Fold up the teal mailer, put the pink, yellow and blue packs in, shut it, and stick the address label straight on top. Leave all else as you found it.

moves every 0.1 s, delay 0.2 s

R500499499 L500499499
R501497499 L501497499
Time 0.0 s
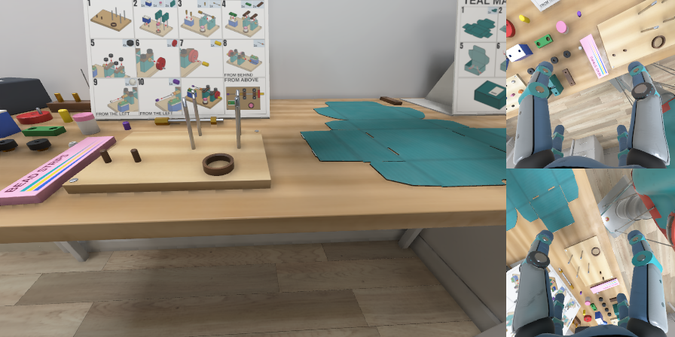C533 R511468299500600500409500459126t500427623i572500623m500572623r428500623e579430319 L429474298500600500591500542126t500573623i573500623m500427623r427500623e390434239 E476533

R501493499e498501503 L501493499e499499501
R501488499e497499505 L501487499e499496502
R500483499e496493504 L500483499e499491502
R500479498e497488503 L501479499e500486501
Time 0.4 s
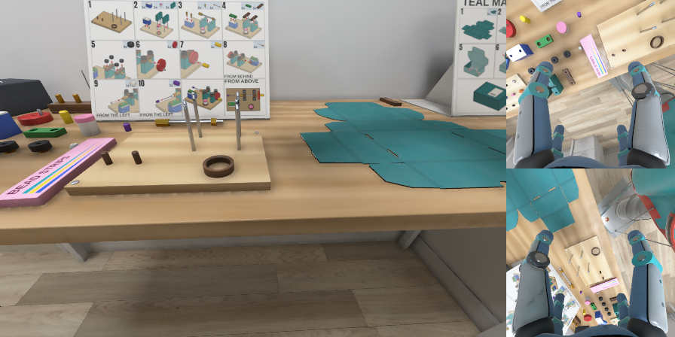C533 R511468299500600500409500459126t500427623i572500623m500572623r428500623e578432320 L429473298500600500591500542126t500573623i573500623m500427623r427500623e389436240 E476533

R500475498e497486502 L501475499e501483501
R501471499e497484501 L500471499e502482501
R500474500e497484501 L500474499e501482500
R500478499e498484501 L500478499e500482500
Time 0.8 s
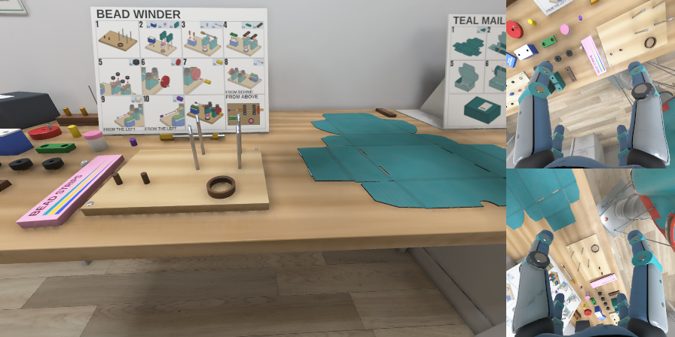C533 R511467299500600500409500459126t500427623i572500623m500572623r428500623e576435320 L429472298500600500591500542126t500573623i573500623m500427623r427500623e390438241 E476533

R500478499e499483501 L501477499e501482500
R501478499e499483500 L501478499e501482500
R501478499e499484500 L500479499e500483500
R500480499e499484501 L500480499e500483500
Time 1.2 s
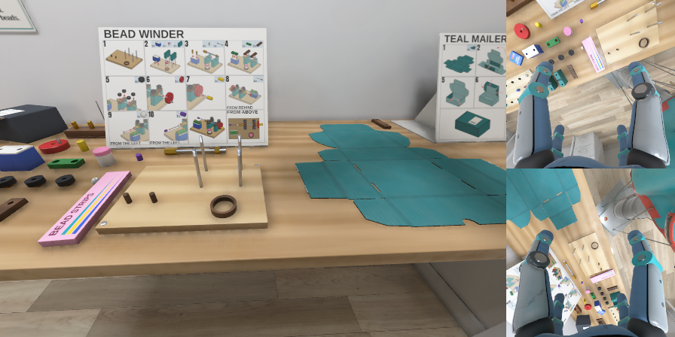C533 R511467299500600500409500459126t500427623i572500623m500572623r428500623e576437321 L429472298500600500591500542126t500573623i573500623m500427623r427500623e390439241 E476533

R500479499e499483501 L500479499e500482500
R500478499e499483501 L501478499e500482500
R500477499e499483501 L501477499e501482501
R501480499e499484501 L500479499e500482500
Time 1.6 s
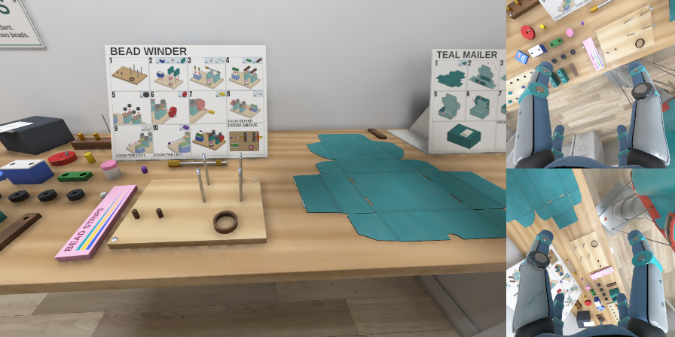C533 R511467299500600500409500459126t500427623i572500623m500572623r428500623e575439321 L428473299500600500591500542126t500573623i573500623m500427623r427500623e390440241 E476533

R501479499e499483501 L500478500e500481500
R500477499e499482501 L501477500e500481501
R500477499e498482501 L501478499e500481501
R500478499e499483501 L500478499e500482500
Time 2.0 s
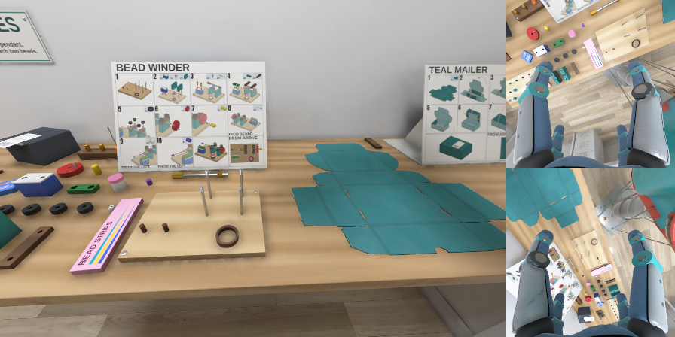C533 R511468299500600500409501459126t500427623i572500623m500572623r428500623e574441321 L428473299500600500591500542126t500573623i573500623m500427623r427500623e391441241 E476533

R500480499e499484501 L500479499e500483500
R501480499e499485501 L500480499e500484501
R501480499e498486502 L501481499e499485501
R500484499e499488503 L501484499e498486501
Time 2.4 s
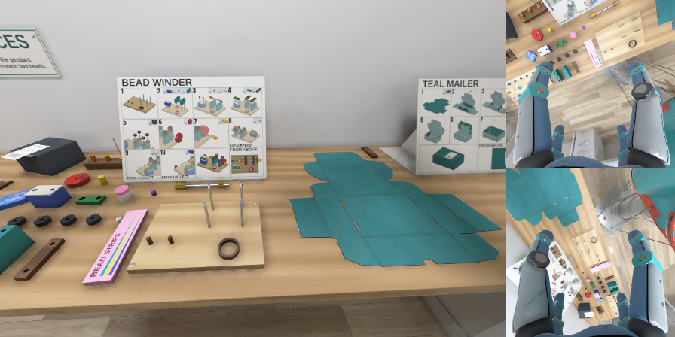C533 R511468299501600500409501459126t500427623i572500623m500572623r428500623e573442322 L428473299500600500591500542126t500573623i573500623m500427623r427500623e391443242 E476533

R500490499e499493502 L500489499e498491501
R500495499e499500502
hold
L501498499
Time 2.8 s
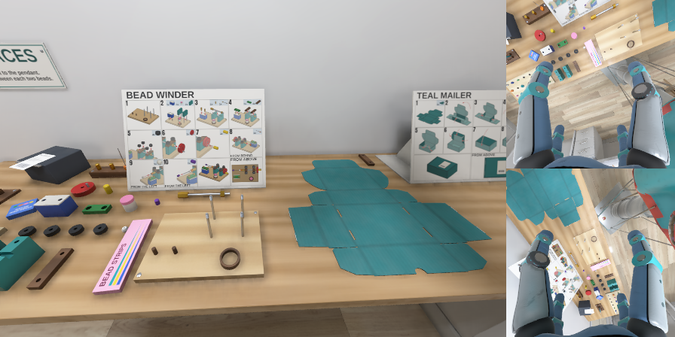C533 R511470299501600500409501459126t500427623i572500623m500572623r428500623e573445323 L428475299500600500591500542126t500573623i573500623m500427623r427500623e390445242 E476533

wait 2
E499500
E484504
E456511
E423519
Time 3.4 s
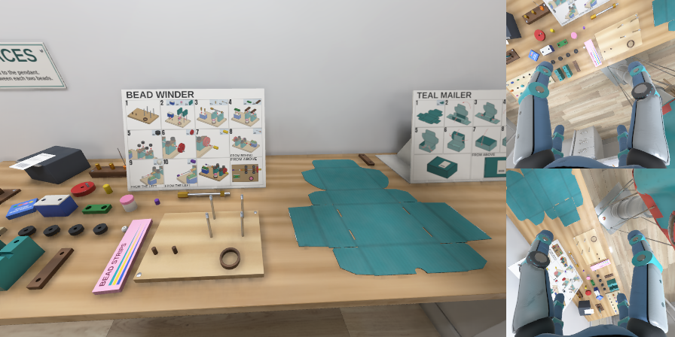C533 R511469300501600500409501458126t500427623i572500623m500572623r428500623e572445323 L428475298500600500591500542126t500573623i573500623m500427623r427500623e390445242 E476533

E398524
E391526
E404523
E434516
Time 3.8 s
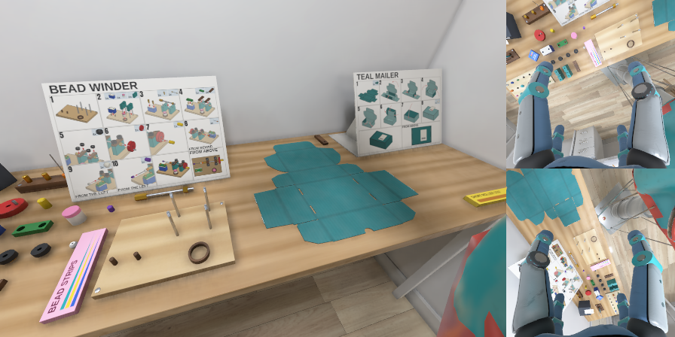C538 R487468299500600500427501431126t500427623i572500623m500572623r428500623e537443341 L409473271500600500572500569126t500573623i573500623m500427623r427500623e392443205 E457538

hold
hold
hold
hold
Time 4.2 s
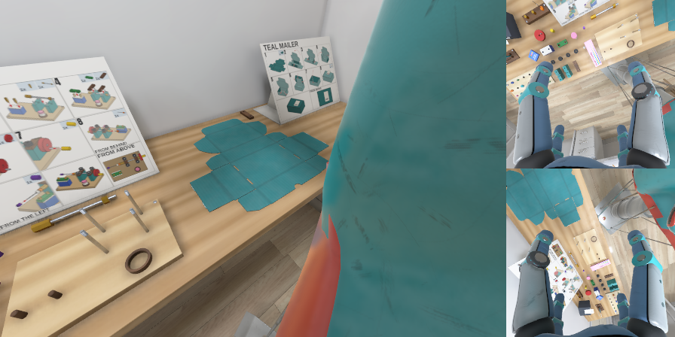C542 R468466292500600501449501414126t500427623i572500623m500572623r428500623e505442346 L401472244500600500550500587126t500573623i573500623m500427623r427500623e402441176 E440542

hold
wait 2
B500500498
B498500493
B497500486
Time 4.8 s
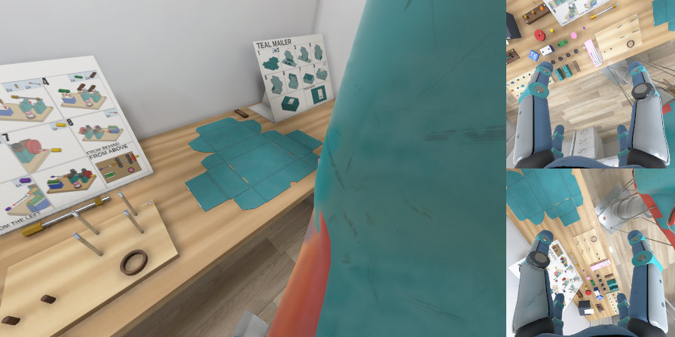C542 R467466292500600501450501413126t500427623i572500623m500572623r428500623e504442346 L401472243500600500549500587126t500573623i573500623m500427623r427500623e403441175 E440542

B496500479
B494499473
R502499500 L502498500 B493498467
B492497461
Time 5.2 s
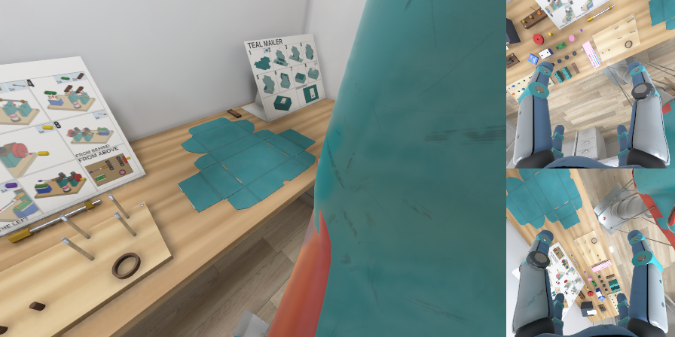C542 R467466292500600501450501413126t500427623i572500623m500572623r428500623e503442346 L401472243500600500549500587126t500573623i573500623m500427623r427500623e403441174 E440542

B490496454
L500499500 B489495447
R502498499 L501499500 B488494439
B487492432
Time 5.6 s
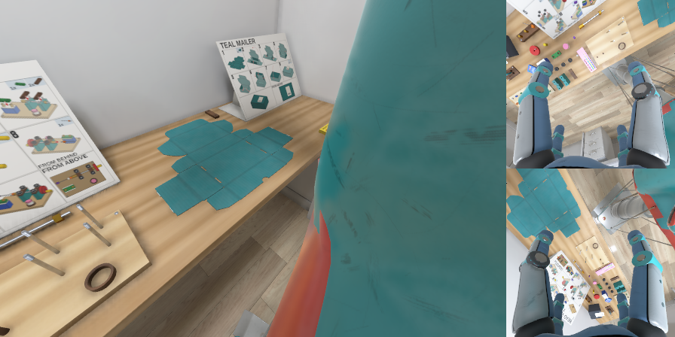C542 R468466292500600501450501413126t500427623i572500623m500572623r428500623e504442347 L401471243500600500549500587126t500573623i573500623m500427623r427500623e403441175 E440542

L500499501 B485491424
R500499501 B484490417
L501498500 B483488411
B483486406
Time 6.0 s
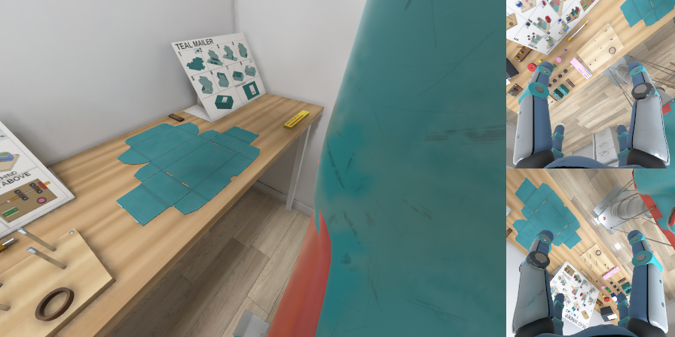C542 R468466292500600501450501413126t500427623i572500623m500572623r428500623e504442347 L401472244500600500549500587126t500573623i573500623m500427623r427500623e403441176 E440542

B482484400
R500499500500501500500 B481482394
L501499500 B481480392
L501499500 B482477391
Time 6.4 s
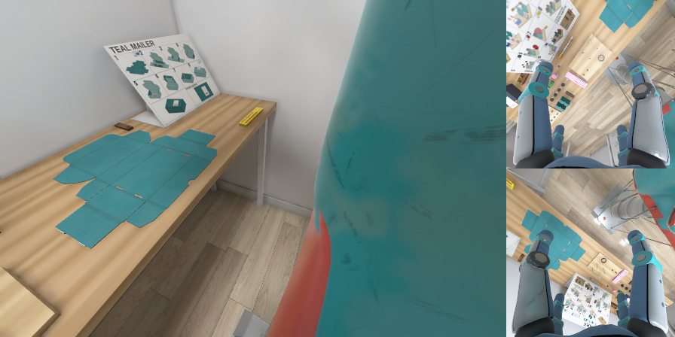C542 R468466292500600501449501414126t500427623i572500623m500572623r428500623e504442347 L401471244500600500549500587126t500573623i573500623m500427623r427500623e403441176 E440542

R500499500 B483475391
R500499501 B483473388
B484471389
B486469389
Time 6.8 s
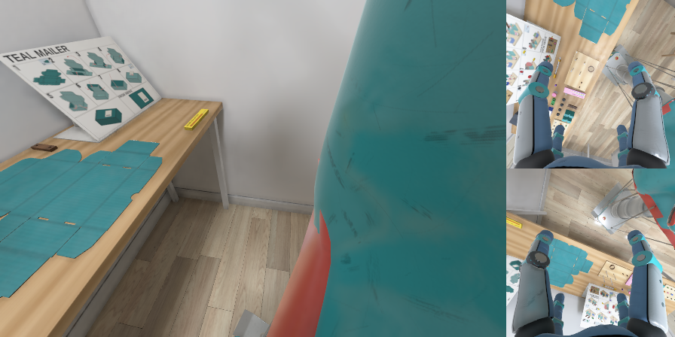C542 R468466292500600501449501414126t500427623i572500623m500572623r428500623e504442347 L401472244500600500549500587126t500573623i573500623m500427623r427500623e403441176 E440542

B487466390
L499499501500501500500 B487465390
B487463391
B487461397
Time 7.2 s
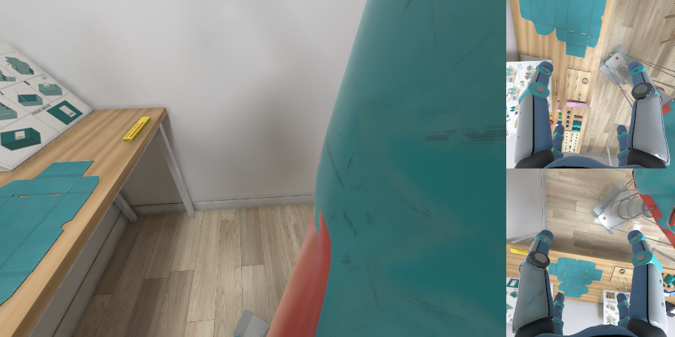C542 R468466292500600500449501414126t500427623i572500623m500572623r428500623e505442347 L401472244500600500550500587126t500573623i573500623m500427623r427500623e403441176 E440542

B487459399
B488456402
B488455405
B488453408
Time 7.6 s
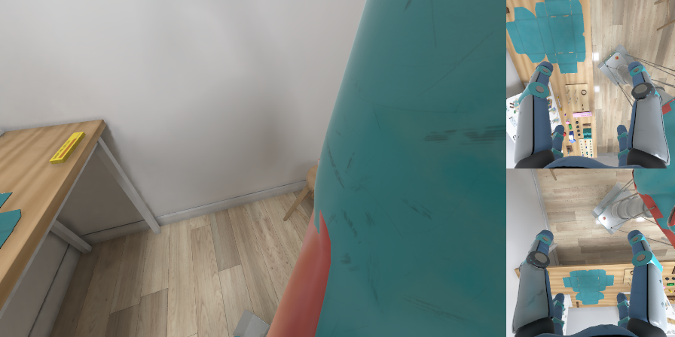C542 R468466292500600501449501414126t500427623i572500623m500572623r428500623e504442347 L401471244500600500550500587126t500573623i573500623m500427623r427500623e403441176 E440542

B489451412
B490449418
B490447424
B491446429
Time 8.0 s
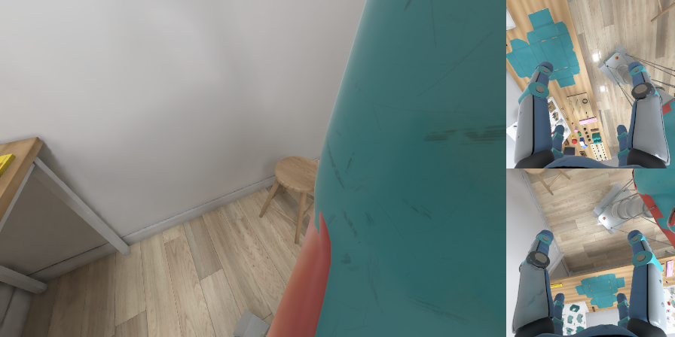C542 R468466292500600501449501414126t500427623i572500623m500572623r428500623e504442347 L401471244500600500550500587126t500573623i573500623m500427623r427500623e403441176 E440542

L501499499 B492444436
B493442448
L499499500500499500500 B494440465
R499499498500499500500 B494439474
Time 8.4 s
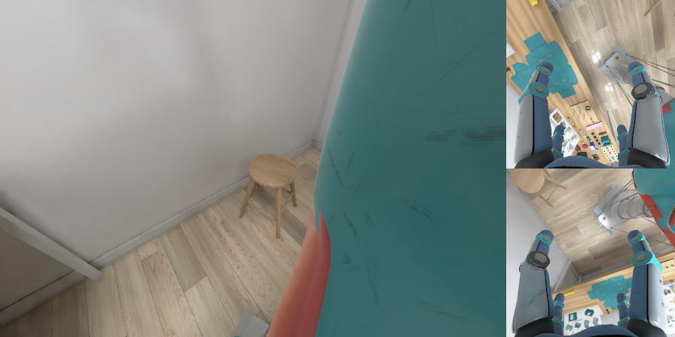C542 R468466292500600501449501414126t500427623i572500623m500572623r428500623e502442347 L401471244500600500550500587126t500573623i573500623m500427623r427500623e403441174 E440542

B495437482
B496437487
B498436499
R498499501 L499500501 B503435522
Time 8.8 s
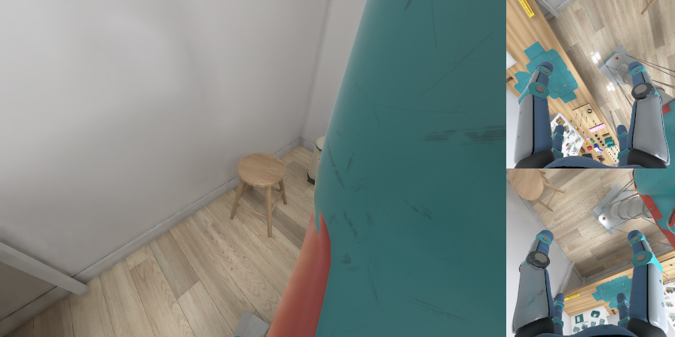C542 R468466292500600501450501413126t500427623i572500623m500572623r428500623e504442347 L401471244500600500549500587126t500573623i573500623m500427623r427500623e403441176 E440542

L498500497 B508435539
B513435554
B518437566
R500499500 B521440574
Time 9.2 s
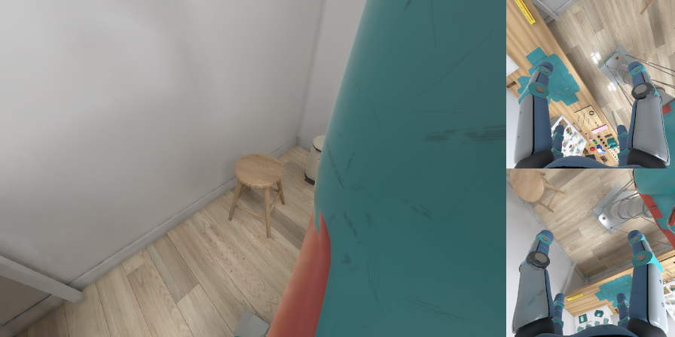C542 R468466292500600500450500413126t500427623i572500623m500572623r428500623e504442347 L401471243500600500549500587126t500573623i573500623m500427623r427500623e403441175 E440542

R498500500 L498500500 B526442584
L497500499 B530445592
R499499499 B534448598
L500499499 B536452601
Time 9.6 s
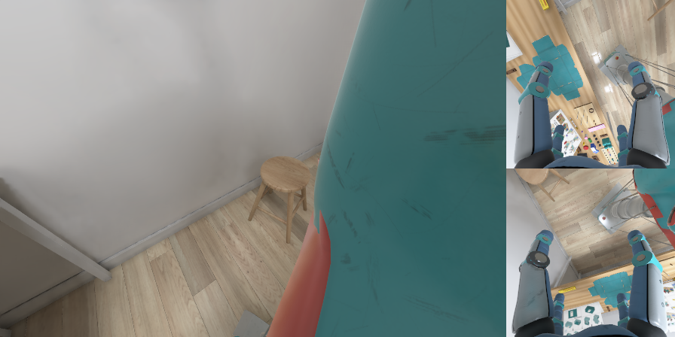C542 R467466292500600500450500413126t500427623i572500623m500572623r428500623e504442347 L401471243500600500549500587126t500573623i573500623m500427623r427500623e403441175 E440542

B538456604
R499499499 B540459607
L499499499500499500500 B541463608
B542467607
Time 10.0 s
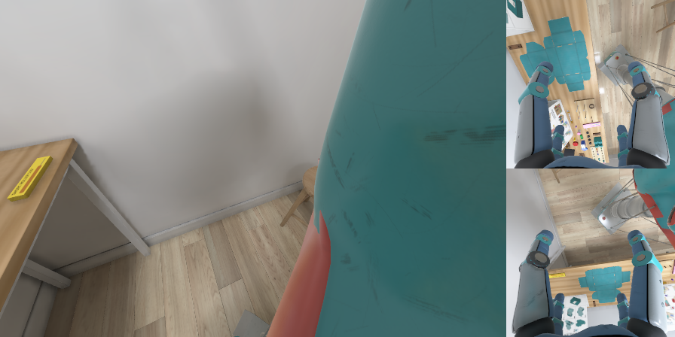C542 R467466292500600500450500413126t500427623i572500623m500572623r428500623e504442346 L401472243500600500549500587126t500573623i573500623m500427623r427500623e403441175 E440542

B541471604
B540475600
B539478595
B536482589
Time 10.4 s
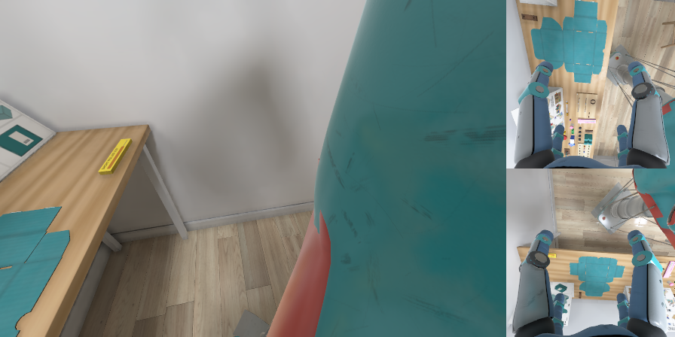C542 R467466292500600500450500413126t500427623i572500623m500572623r428500623e504442347 L401471243500600500549500587126t500573623i573500623m500427623r427500623e403441175 E440542

B533484583
B530487575
B525489566
L501499500 B519491557
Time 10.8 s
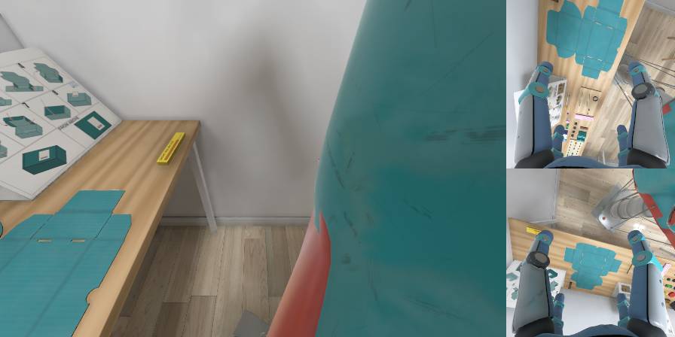C542 R467466292500600500450500413126t500427623i572500623m500572623r428500623e507442346 L401471243500600500549500587126t500573623i573500623m500427623r427500623e403441176 E440542

R503498498 B514492544
B509494525
L503498500500501500500
R503499500 L502498501
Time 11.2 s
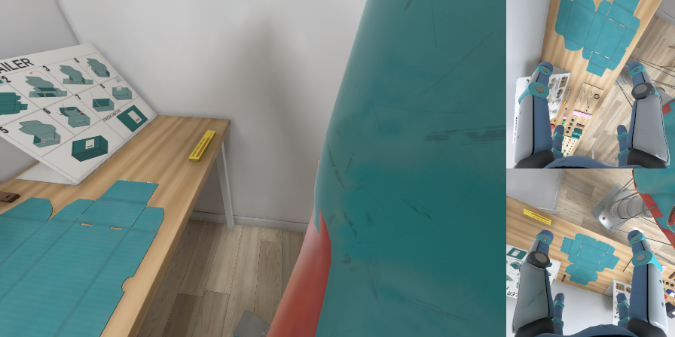C542 R467466292500600500450501413126t500427623i572500623m500572623r428500623e504442346 L401472243500600500549500587126t500573623i573500623m500427623r427500623e403441175 E440542

hold
hold
hold
hold
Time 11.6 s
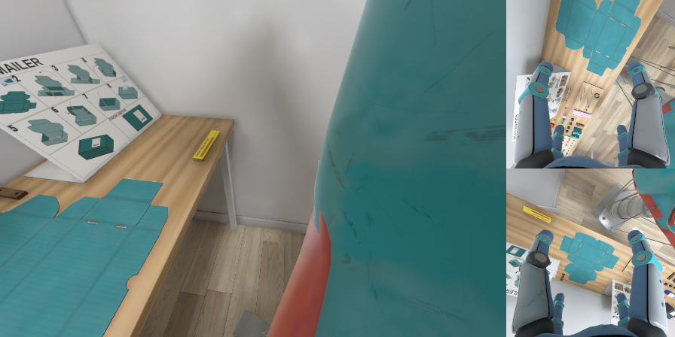C542 R468466292500600501450500413126t500427623i572500623m500572623r428500623e504442347 L401471243500600500549500587126t500573623i573500623m500427623r427500623e403441175 E440542

hold
hold
B500500500 E504500
E521500
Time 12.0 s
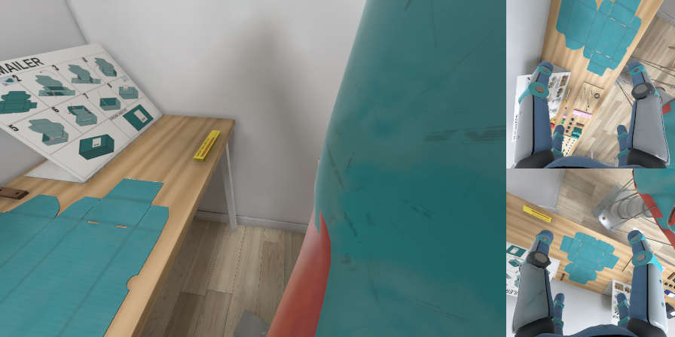C542 R467466292500600500450500413126t500427623i572500623m500572623r428500623e504442347 L401471243500600500549500587126t500573623i573500623m500427623r427500623e403441175 E440542

E550501
E583502
E613502
E632503
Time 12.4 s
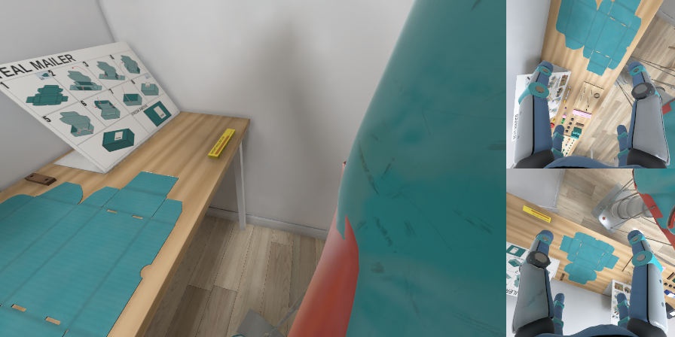C542 R479466297500600500435500424126t500427623i572500623m500572623r428500623e525442345 L405471261500600500564500577126t500573623i573500623m500427623r427500623e395441194 E450542

E639503
E633503
E615502
R501499499 E586501
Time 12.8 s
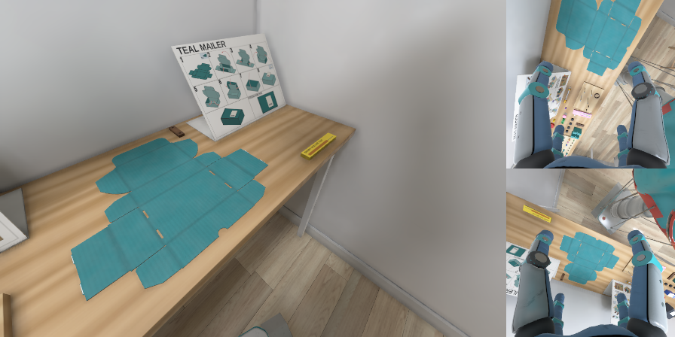C543 R521466299500600500404500472126t500427623i572500623m500572623r428500623e585442314 L439471310500600500596500529126t500573623i573500623m500427623r427500623e393441259 E483543

E550501
hold
hold
hold
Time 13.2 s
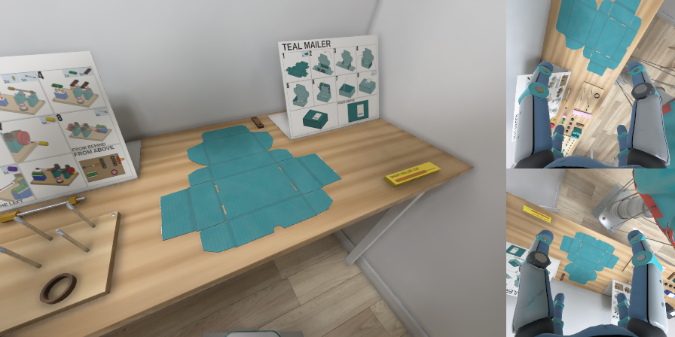C543 R540466291500600500400500501126t500427623i572500623m500572623r428500623e606442286 L465471325500600500600500500126t500573623i573500623m500427623r427500623e407441289 E500543

hold
hold
hold
R497514502501507502500t500505500i495500500m500495500r505500500e506499496 L515504496497500491500t500498500i498500500m500502500r502500500e500500500
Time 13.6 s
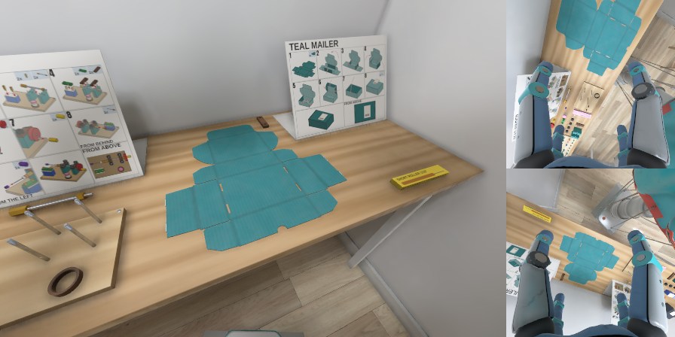C543 R541466291500600500400500502126t500427623i572500623m500572623r428500623e607442285 L466471325500600500600500499126t500573623i573500623m500427623r427500623e407441290 E501543

R493533505503514504500t500512500i488500500m500488500r512500500e512497492 L533509493493499481500t500494502i491500503m500509503r509500503e500507502
R490552509504521506500t500511500i489500500m500489500r511500500e512506495 L550510490489497472500t500498500i498500500m500502500r502500500
R487566512505527507500t500509499i490500499m500490499r510500499 L561509489484494464500t500495501i492500502m500508502r508500502
R486573513505530508500t500506499i490500499m500490499r510500499e503541510 L562502490481491461500t500501499i503500499m500497499r497500499
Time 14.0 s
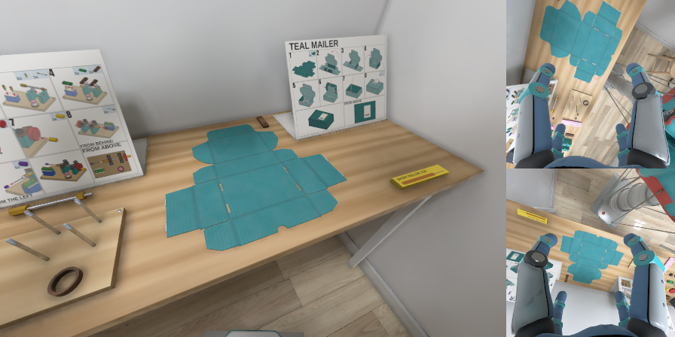C543 R538479294496600504402495521111t500438624i562500624m500562624r438500624e610442284 L480474323525596491597475502123t500569624i568500625m500432625r432500625e408445292 E501543

R485572513505530509500t500505500i491500500m500491500r509500500 L558492493479489463500t500496501i494500501m500506501r506500501
R484573512505531509500t500505500i495500500m500495500r505500500 L552483496477487464500t500502499i504500498m500496498r496500498
R485573512506531508500t500506500i497500500m500497500r503500500 L545478500476485465500t500502499
R484572513506531508500t500502501i489500500m500489500r511500500 L537475507474483467500
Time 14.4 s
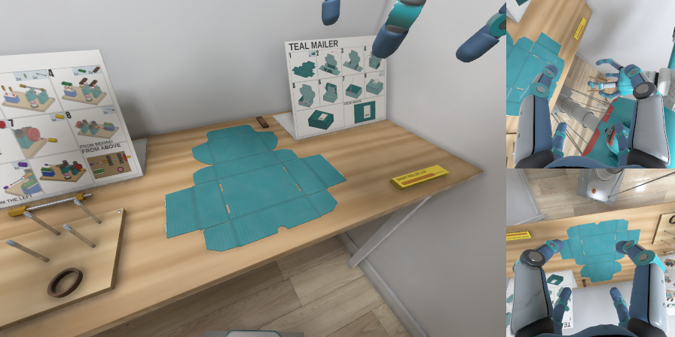C543 R532513300488598516423481561094t500445623i552500623m500552623r448500623e610461288 L506472320574561474567432531118t500567624i565500625m500435625r435500625e410463295 E501543

R484572513505530508500t500499500i498500500m500498500r502500500 L531473514472483469500
R488567511504524507500t500502500i495500500m500495500r505500500 L524474522472483472500i501500500m500499500r499500500
R492561507504518505500i504500500m500504500r496500500 L517477527471482473500
R495557504503511503500 L511482532469481474500
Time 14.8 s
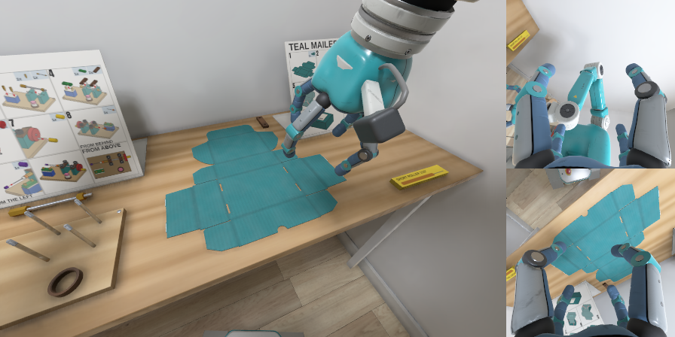C543 R525545306487595528457469585086t500447623i547500623m500547623r453500623e604484289 L521460326598510482521433571126t500570623i570500623m500430623r430500623e415480295 E501543

R497549502e493530492 L506488536469481476500
R499538500501501500500e495520494 L501497540468481478500
R500526500 L497505543467480480500
R500513499 L492516544467479482500
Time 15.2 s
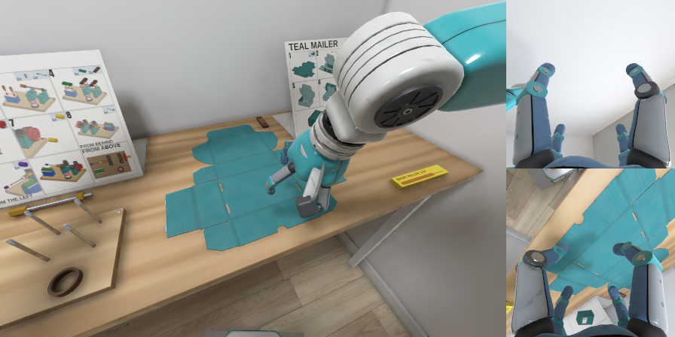C543 R524567308488594532467466588087t500450623i550500623m500550623r450500623e600499285 L524454344595473515478475594126t500570623i570500623m500430623r430500623e420494293 E501543

L487527544467477484500
L479542545467475488500
L472555544468473492500
L464565539469471498500
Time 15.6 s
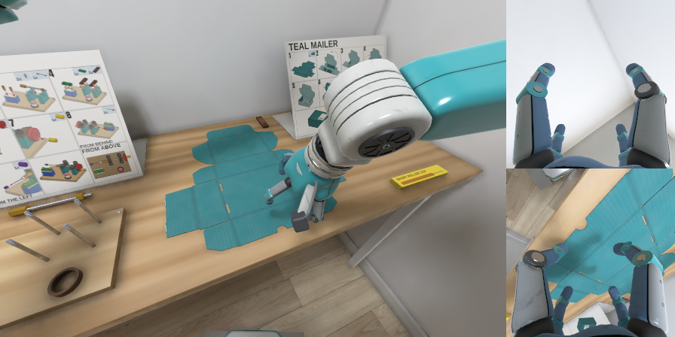C543 R524571308488594532467466588087t500450623i550500623m500550623r450500623e600501285 L518466365574471560447530580126t500570623i570500623m500430623r430500623e422500291 E501543

L461568527470472503500
L467560499466475503500
L476552471462478501500
L481548458459479500500
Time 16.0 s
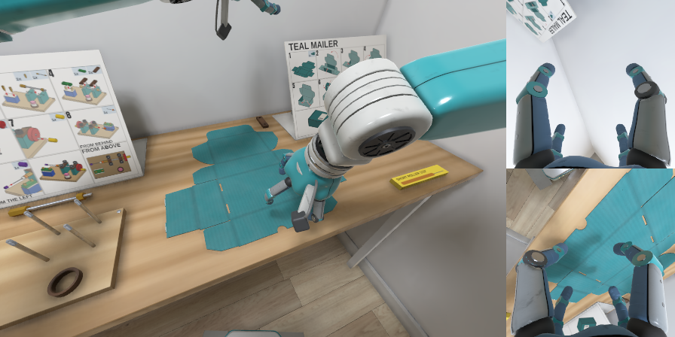C543 R524571308488594532466466588087t500450623i550500623m500550623r450500623e600501284 L502496376542508590424558530126t500570623i570500623m500430623r430500623e418499290 E501543

L482547458459480499500
L482547458459479498500
L482548459459479499500
L482547460459479499500e511506499
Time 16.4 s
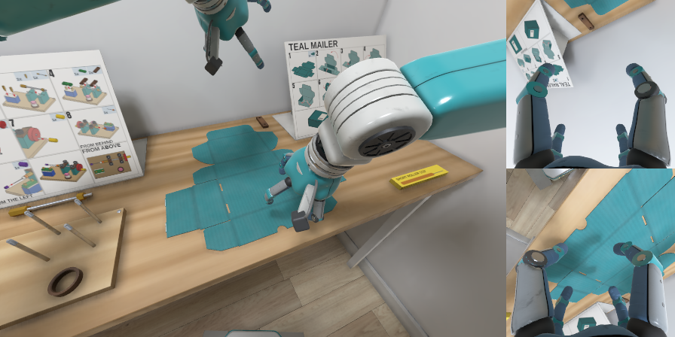C543 R524571308488594532466466588087t500450623i550500623m500550623r450500623e600501285 L492520358516561577426559468126t500570623i570500623m500430623r430500623e419502289 E501543

L482547461459479498500e509507498
L481549463460479498500
L483553465463481498500
L488553474473486499500
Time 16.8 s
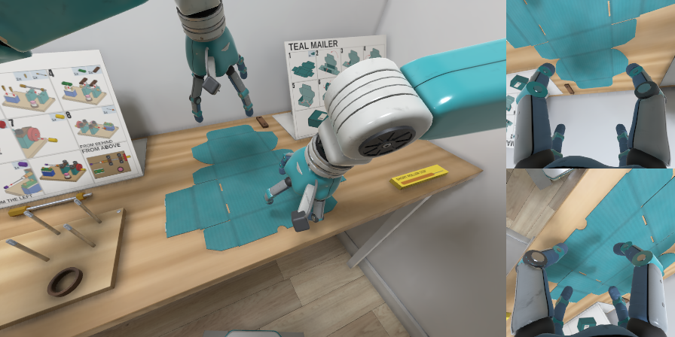C543 R524570308488594532466466588087t500450623i550500623m500550623r450500623e600501285 L484543340501596529446525420126t500570623i570500623m500430623r430500623e423507287 E501543

L492553483483492500500
L496551491492496500500
L499546497
L500527499
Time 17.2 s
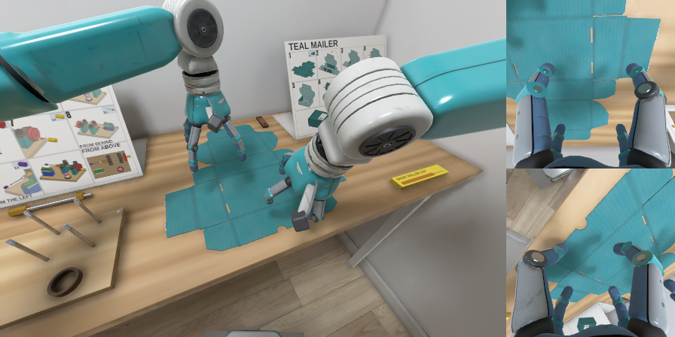C543 R524570308488594532466466588087t500450623i550500623m500550623r450500623e600501285 L480567331500600500459500409126t500570623i570500623m500430623r430500623e427516282 E501543

L500507500
hold
hold
hold
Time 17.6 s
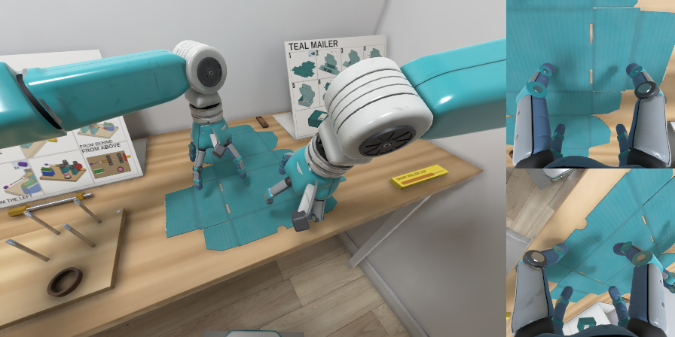C543 R524570308488594532466466588087t500450623i550500623m500550623r450500623e600501285 L480574331500600500459500409126t500570623i570500623m500430623r430500623e428518281 E501543

hold
R500498499 L500498499
L500497499
hold
R500498499
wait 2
Re502508495
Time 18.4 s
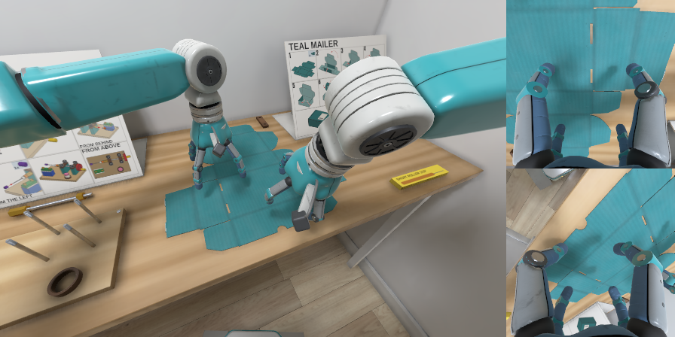C543 R524570308488594532466466588087t500450623i550500623m500550623r450500623e600501285 L480574331500600501459500409126t500570623i570500623m500430623r430500623e428518281 E501543

R500498500e504523486
Re504533478
Re502536475
R500498500e498535474
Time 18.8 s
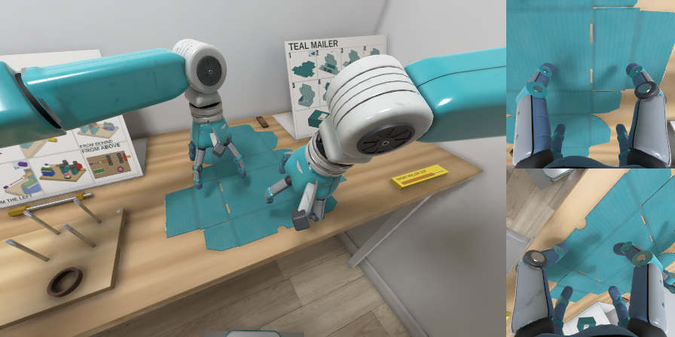C543 R524570307488594532466466588087t500450623i550500623m500550623r450500623e601505282 L480574331500600501459500409126t500570623i570500623m500430623r430500623e428518281 E501543

R500498500501501501500e495534473
R500498501e492533471
Re488532471
R500499500e485530471
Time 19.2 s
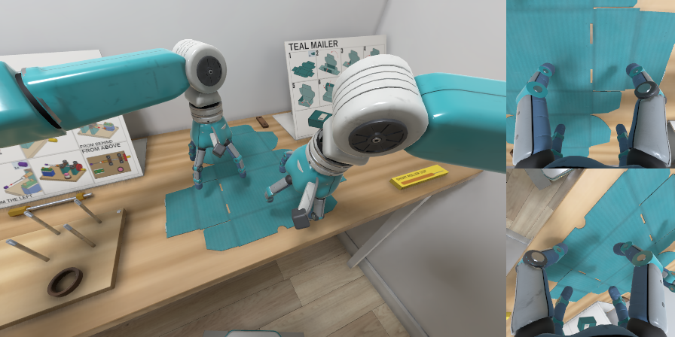C543 R524570308487594532467466588087t500450623i550500623m500550623r450500623e599524267 L480574331500600501459500409126t500570623i570500623m500430623r430500623e428518281 E501543

R501499500e483527472
R501499500501500499500e487516481
hold
hold
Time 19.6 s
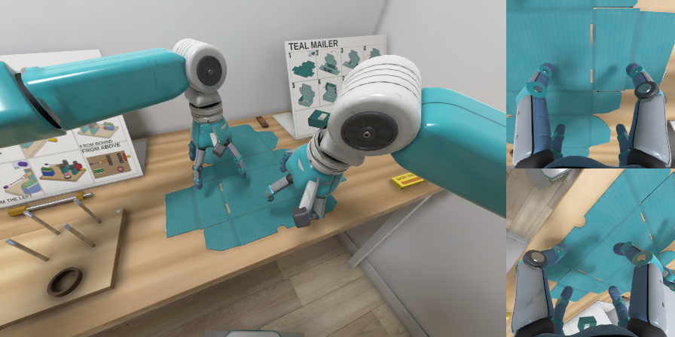C543 R524570308487594532467466588087t500450623i550500623m500550623r450500623e594533258 L480574331500600501459500409126t500570623i570500623m500430623r430500623e428518281 E501543

hold
R500498499
R500500499 L500500499
R501508500 L499507499
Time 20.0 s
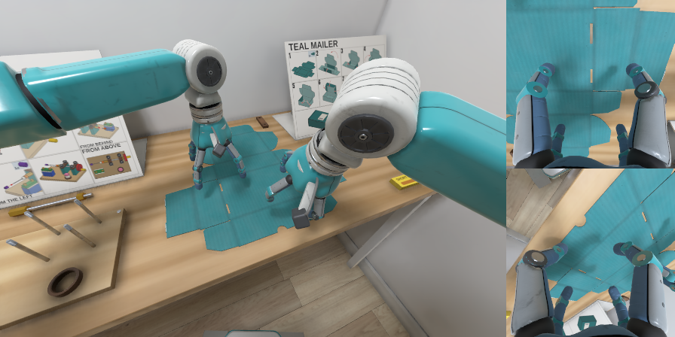C543 R524570308488594532467466588087t500450623i550500623m500550623r450500623e593535256 L480574331500600501459500409126t500570623i570500623m500430623r430500623e428518281 E501543

R502516502 L499515500
R502518503500499500500 L498517500500499500500
R502516503 L498515500
R502509501 L499508500
